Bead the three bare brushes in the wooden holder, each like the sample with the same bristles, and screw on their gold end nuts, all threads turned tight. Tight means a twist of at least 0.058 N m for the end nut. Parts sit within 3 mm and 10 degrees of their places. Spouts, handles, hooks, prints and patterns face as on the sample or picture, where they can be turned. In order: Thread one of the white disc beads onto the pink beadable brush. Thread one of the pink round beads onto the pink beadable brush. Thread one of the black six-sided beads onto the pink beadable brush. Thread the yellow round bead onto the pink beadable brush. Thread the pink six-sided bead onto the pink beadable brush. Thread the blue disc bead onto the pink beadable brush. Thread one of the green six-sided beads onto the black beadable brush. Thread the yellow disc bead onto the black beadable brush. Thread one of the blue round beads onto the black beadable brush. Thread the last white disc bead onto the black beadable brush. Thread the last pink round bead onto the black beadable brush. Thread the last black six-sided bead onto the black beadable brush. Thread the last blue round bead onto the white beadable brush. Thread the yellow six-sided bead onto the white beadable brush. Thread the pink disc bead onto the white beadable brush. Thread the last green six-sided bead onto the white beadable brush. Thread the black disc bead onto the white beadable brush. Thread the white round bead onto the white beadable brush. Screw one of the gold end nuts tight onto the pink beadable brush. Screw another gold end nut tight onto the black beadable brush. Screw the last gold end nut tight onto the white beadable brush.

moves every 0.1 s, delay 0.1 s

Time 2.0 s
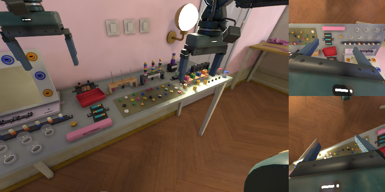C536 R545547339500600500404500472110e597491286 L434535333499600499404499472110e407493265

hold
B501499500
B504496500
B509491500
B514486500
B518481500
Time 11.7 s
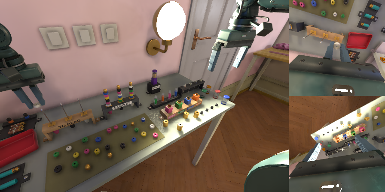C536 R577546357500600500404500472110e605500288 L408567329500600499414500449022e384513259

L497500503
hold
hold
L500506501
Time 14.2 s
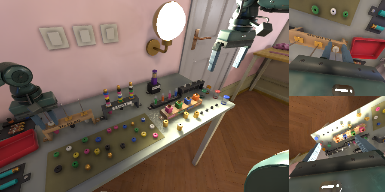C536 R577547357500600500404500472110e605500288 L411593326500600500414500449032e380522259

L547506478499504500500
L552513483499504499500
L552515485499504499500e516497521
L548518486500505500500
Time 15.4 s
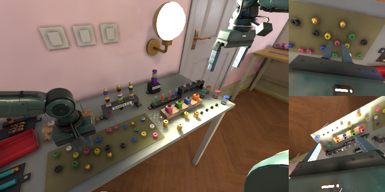C536 R577546357500600500404500472110e605500288 L446605310500600500409500459028e389523269

L499507500
L499511500
L500512500
L500511500
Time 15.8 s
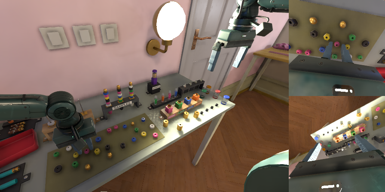C536 R577546357500600500404500472110e605500288 L446608310500600500409500459028e389524270

L500509500
hold
hold
L500500500
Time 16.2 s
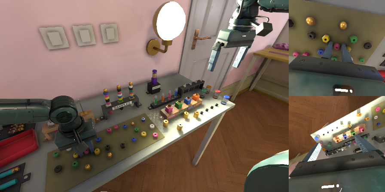C536 R577546357500600500404500472110e605500288 L446611309500600500409500459028e389526270

L500500500500500500472
hold
hold
hold
hold
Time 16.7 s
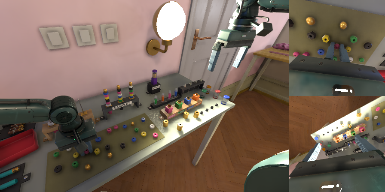C536 R577546357500600500404500472110e605500288 L446611309500600500409500459017e389526270

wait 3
L500492500e502491499
L498482501e500488496
L492468505500499500500
L484459508500498500500
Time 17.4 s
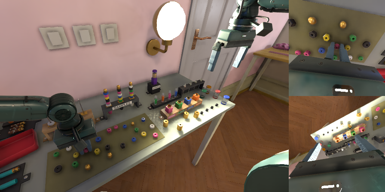C536 R577547357500600500404500472110e604500288 L445606310500600500409500459017e388522268

L474457513500497500500
L467459517499497500500
L463460520499496500500e493489485
L463460520500497501500e496487487
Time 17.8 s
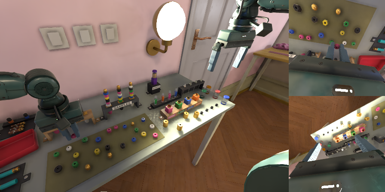C536 R577547357500600500404500472110e605500288 L434589316501600500411500455017e384517261

L463461519500497501500e498489490
L463462519500497500500e500491494
L462467520500497500500
L462474520500497501500
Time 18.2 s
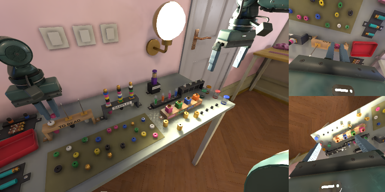C536 R577546357500600500404500472110e605500288 L421574324500600500413500451017e384514259

L469486517500498501500
L478495512
L489500506
L496500502
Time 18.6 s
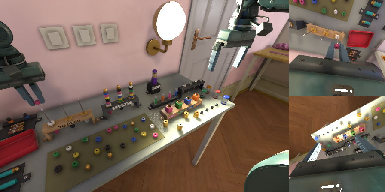C536 R577546357500600500404500472110e605500288 L407567331500600500414500449017e385514260

hold
hold
L500507500
L500514500
L500518500
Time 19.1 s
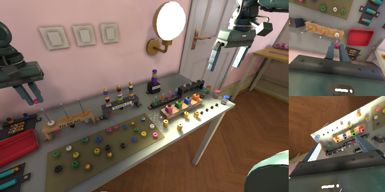C536 R577546357500600500404500472110e604500288 L407568331500600500414500449017e384514260

L500517500
L500519500
L500525500e498507501
L500533500e498509502
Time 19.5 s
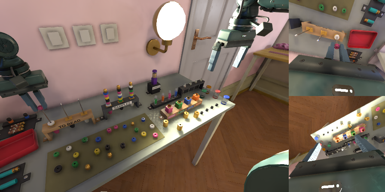C536 R577546357500600500404500472110e604500288 L407576331500600500414500449017e383517260

L500538500
L500533500
L500522500500499500510
L500510500
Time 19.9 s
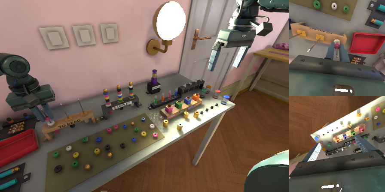C536 R577546357500600500404500472110e605500288 L407590331500600499414500449017e383522261

hold
hold
hold
hold
L504499494
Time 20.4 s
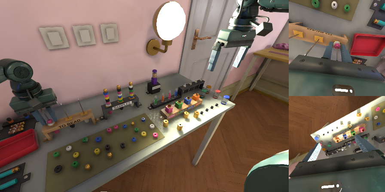C536 R577546357500600500404500472110e604500288 L407592331500600500414499448027e382523262

L510498486
L521499476
L532501472501501500500e495492489
L543506477e503492501
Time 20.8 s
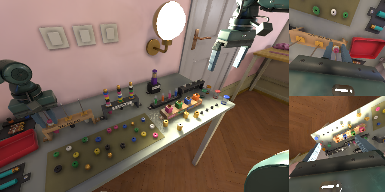C536 R577546357500600500404500472110e605500288 L411592326500600500414500448027e381522259

L551510487500501500500e512495515
L555513492499501499500e518499524
L556514493499502499500e521499526
L555513493
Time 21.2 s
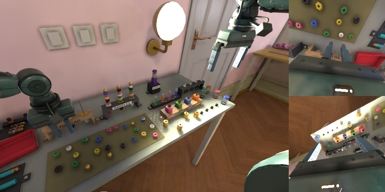C536 R577547357500600500404500472110e604500288 L431595318500600500414500450027e384520263

L555514493500501500500
L553514494500501500500
L549515494
L537512495500501499500
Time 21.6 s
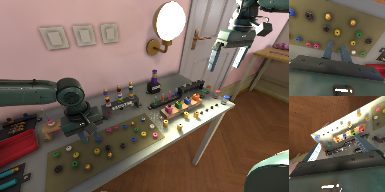C536 R577547357500600500404500472110e605500288 L453601315499600500413499451027e396521275

L523509497e515502511
L511505499
hold
hold
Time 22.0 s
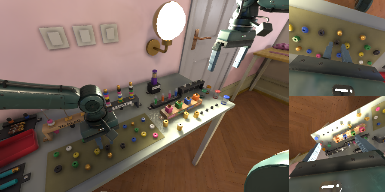C536 R577547357500600500404500472110e605500288 L464605313500600500412500452027e403522280

hold
hold
L500506499500501500500
L500512499500502500500
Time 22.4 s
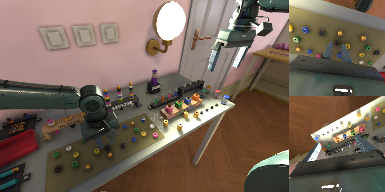C536 R577546357500600500404500472110e604500288 L464605313500600500412500452027e403522280

L500515500500502500500
L500513501
L500508500
hold
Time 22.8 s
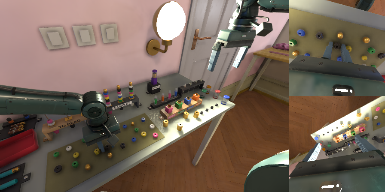C536 R577547357500600500404500472110e605500288 L464611313500600500411500454027e404526281

hold
L499500500500500500473
hold
hold
hold
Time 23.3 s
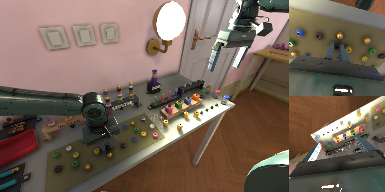C536 R577547357500600500404500472110e605500288 L464611313500600500411500454017e403526281

hold
hold
L500491500
L498482501
L490470503
